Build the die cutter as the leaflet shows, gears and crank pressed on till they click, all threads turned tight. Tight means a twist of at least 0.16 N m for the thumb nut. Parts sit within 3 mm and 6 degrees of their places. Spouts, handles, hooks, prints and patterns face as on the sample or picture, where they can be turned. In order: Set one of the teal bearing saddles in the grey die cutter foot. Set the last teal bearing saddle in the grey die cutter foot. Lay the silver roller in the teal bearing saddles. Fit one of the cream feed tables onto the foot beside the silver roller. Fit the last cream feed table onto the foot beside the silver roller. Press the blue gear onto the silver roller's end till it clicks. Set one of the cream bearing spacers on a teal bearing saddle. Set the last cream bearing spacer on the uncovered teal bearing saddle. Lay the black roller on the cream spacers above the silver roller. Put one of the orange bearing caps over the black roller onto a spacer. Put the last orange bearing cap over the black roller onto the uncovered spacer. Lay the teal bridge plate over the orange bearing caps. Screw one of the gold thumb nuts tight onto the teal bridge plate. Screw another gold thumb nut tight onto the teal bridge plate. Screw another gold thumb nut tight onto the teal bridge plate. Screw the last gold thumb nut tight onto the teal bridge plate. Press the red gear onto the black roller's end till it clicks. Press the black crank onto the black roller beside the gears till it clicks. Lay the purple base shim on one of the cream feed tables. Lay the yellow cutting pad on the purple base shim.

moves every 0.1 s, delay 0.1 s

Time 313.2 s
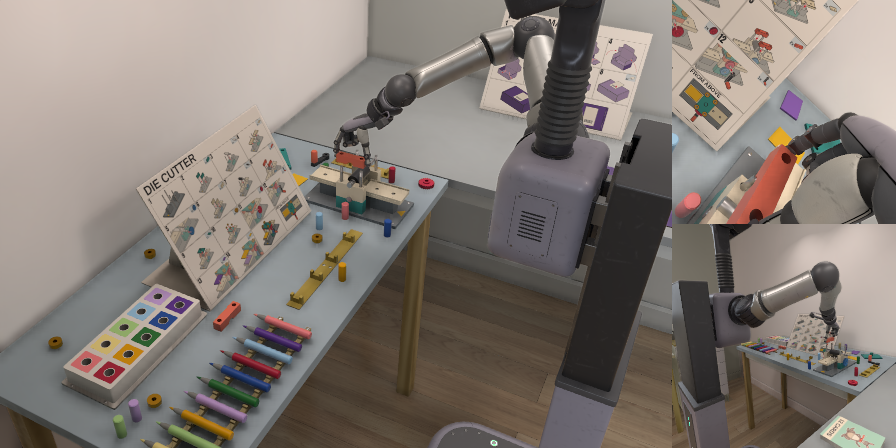C536 R508712609492598485412500547047t512498605i513577606m505538553r492536547e602641611

R501506498501501499500e498503501
R501506498
R501506498
R500506499
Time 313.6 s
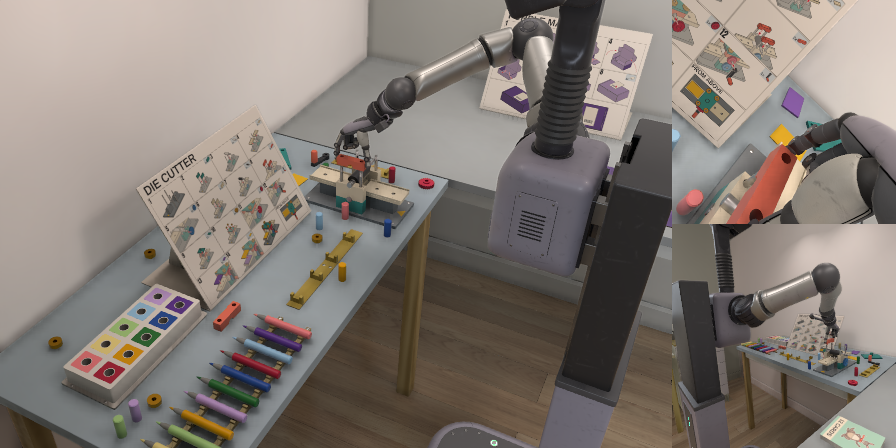C536 R508714609493599485412500547047t512498605i513577606m505538553r492536547e601642612

R500507499
R500507499
R500507499
R500506499t500516501
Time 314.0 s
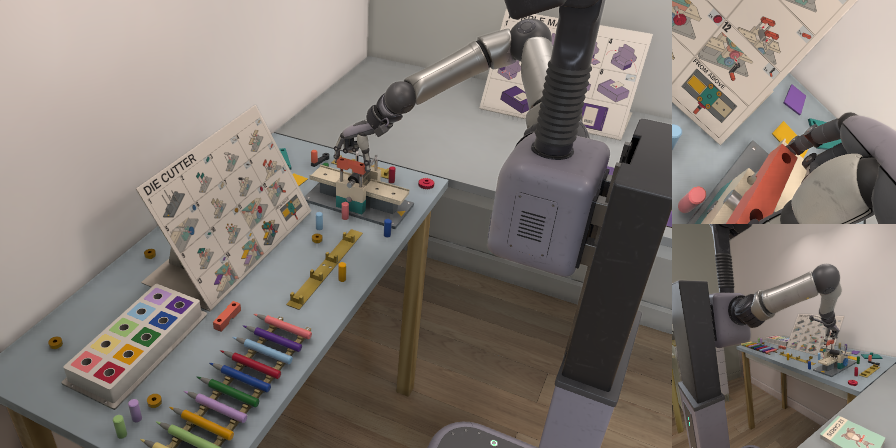C536 R508716609493599486412500547047t512498605i513577605m505538553r492536547e601643612

R500506499
R500506499
R501507498
R501505498
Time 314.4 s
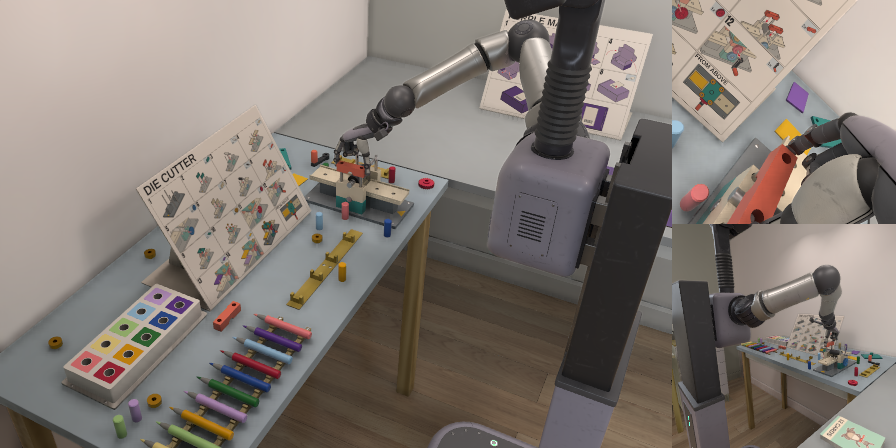C536 R508719609493599486412500547047t512498605i513577605m505538553r492536547e600644612

R501504498
R500499499
hold
hold
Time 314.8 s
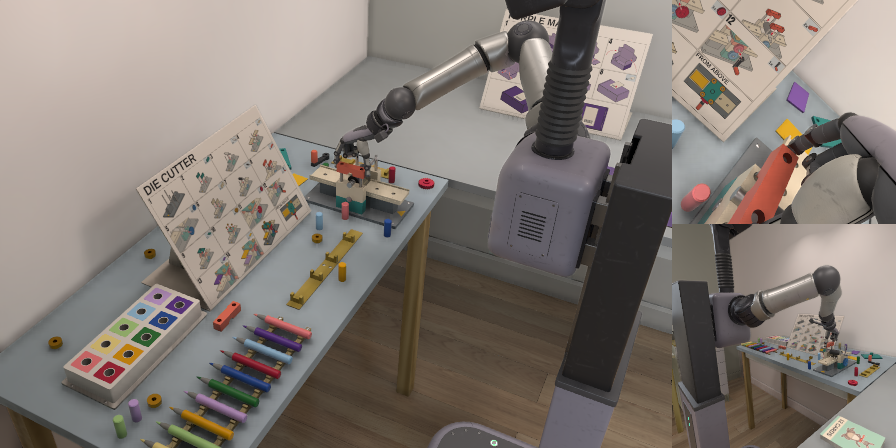C536 R508719609492599486412500547047t512498605i513577605m505538553r492536547e599644612

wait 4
R500501499
R500502500
R500503500t502517502
R500504500
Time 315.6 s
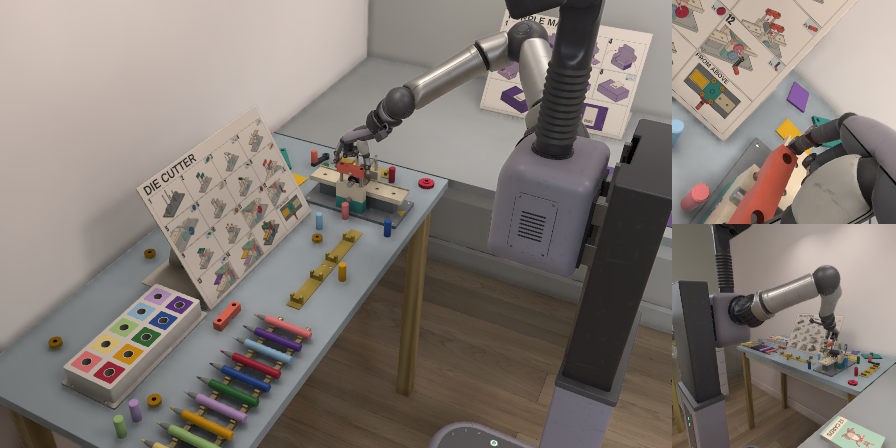C536 R508719609492599486412500547047t512497605i513576605m505538553r492536547e599644612

hold
R499500499500500500500
hold
R500500499
hold
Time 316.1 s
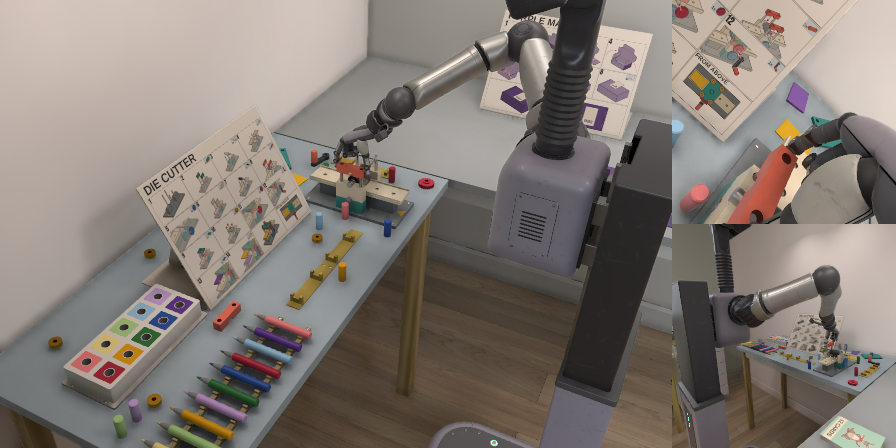C536 R508719609492599486412500547047t513497605i513576605m505538553r492536547e599644612

hold
R500498499
hold
hold
R500500500t500517502
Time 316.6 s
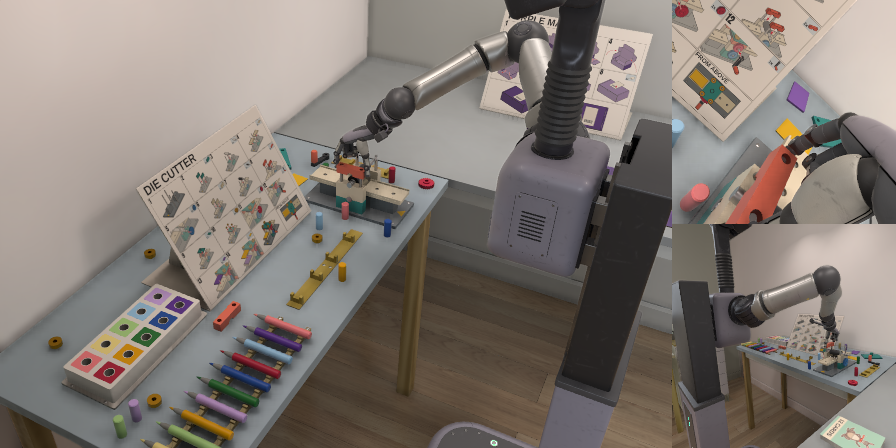C536 R508719609492599486412500547047t513497605i513576605m505538553r492536547e599644612

R499501500
R499501500
R499500500
hold
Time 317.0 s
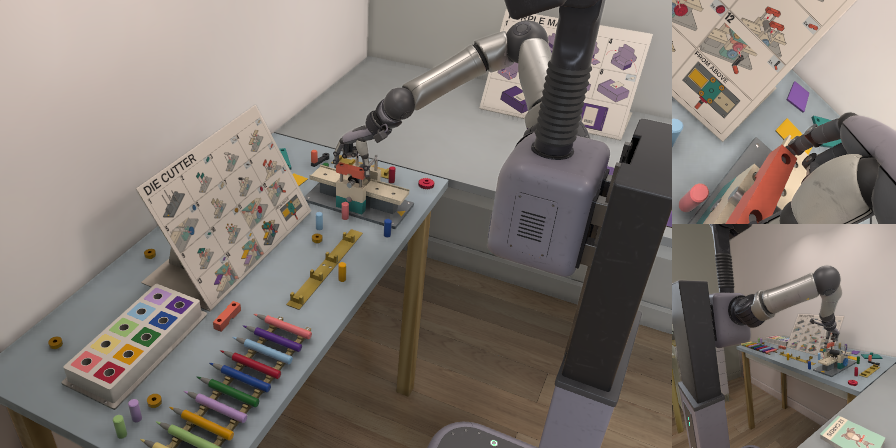C536 R507720609492599486412500547047t513497605i513576605m505538553r492536547e599644612

hold
hold
R500500499
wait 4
R500505499
R500511499
